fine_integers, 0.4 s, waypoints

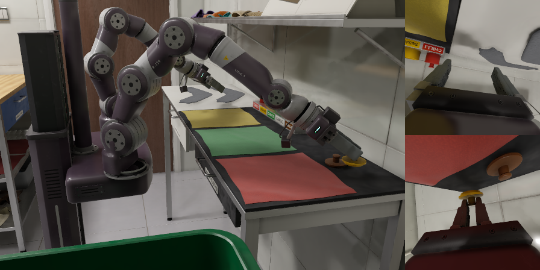R 564 -506 914, 70 -44 -57, 53 85 0, 18. L 483 281 934, 80 17 -58, -21 98 0, 94. Base. Camera 1 -1149 1208, 27 91 -31, 96 -29 0
56374,-50611,91448,6053,21046,-3215,1845,48280,28113,93435,-2316,21766,1178,9400,0,0,0

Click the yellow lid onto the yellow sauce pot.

57152,-35038,94788,3218,21608,-1709,5,48282,28149,93417,-2322,21768,1165,9400,-5,0,0
